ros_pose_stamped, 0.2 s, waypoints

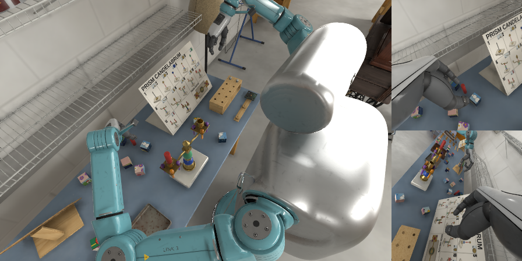R 479 -340 363, 0 -1 -100, 34 94 -1, 17, tips 15 25 124, 16 69 125, 7 44 74. L 589 135 251, -10 -41 -91, -98 21 2, 21, tips 15 -21 124, 15 -73 125, 6 -43 74. Base. Camera 145 347 875, 31 -46 -83, -85 -52 -3
right_pose: {position: {x: 0.4789, y: -0.3401, z: 0.3630}, orientation: {x: 0.171, y: 0.985, z: -0.003, w: 0.001}}
right_gripper: {position: 0.0166}
right_thumb: {thumb_x: 0.0148, thumb_y: 0.0248, thumb_z: 0.1242}
right_index: {index_x: 0.0156, index_y: 0.0689, index_z: 0.1253}
right_middle: {middle_x: 0.0066, middle_y: 0.0438, middle_z: 0.0737}
left_pose: {position: {x: 0.5893, y: 0.1346, z: 0.2513}, orientation: {x: 0.614, y: -0.759, z: 0.129, w: 0.173}}
left_gripper: {position: 0.0214}
left_thumb: {thumb_x: 0.0152, thumb_y: -0.0215, thumb_z: 0.1243}
left_index: {index_x: 0.0153, index_y: -0.0726, index_z: 0.1251}
left_middle: {middle_x: 0.0065, middle_y: -0.0431, middle_z: 0.0744}
base: {forward: 0.0000, left: 0.0000, turn_left: 0.000}

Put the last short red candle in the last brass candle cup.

right_pose: {position: {x: 0.4789, y: -0.3400, z: 0.3630}, orientation: {x: 0.171, y: 0.985, z: -0.003, w: 0.001}}
right_gripper: {position: 0.0169}
right_thumb: {thumb_x: 0.0149, thumb_y: 0.0247, thumb_z: 0.1242}
right_index: {index_x: 0.0155, index_y: 0.0692, index_z: 0.1253}
right_middle: {middle_x: 0.0066, middle_y: 0.0436, middle_z: 0.0737}
left_pose: {position: {x: 0.6274, y: 0.1273, z: 0.2073}, orientation: {x: 0.675, y: -0.707, z: 0.143, w: 0.158}}
left_gripper: {position: 0.0213}
left_thumb: {thumb_x: 0.0151, thumb_y: -0.0216, thumb_z: 0.1243}
left_index: {index_x: 0.0153, index_y: -0.0725, index_z: 0.1251}
left_middle: {middle_x: 0.0065, middle_y: -0.0432, middle_z: 0.0742}
